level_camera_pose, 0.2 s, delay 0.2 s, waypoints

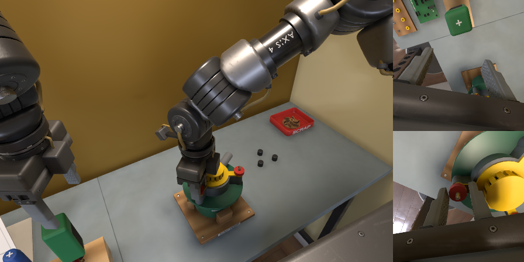R -14 474 357, 0 100 0, 33 0 94, 31. L -233 339 242, 0 100 0, 3 0 100, 74. Camera 1432, -3 65 76, 100 4 0
R496619339500600500533500594031 L442585310500600500503500600074

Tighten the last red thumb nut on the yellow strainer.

R496618339500600500478500598031
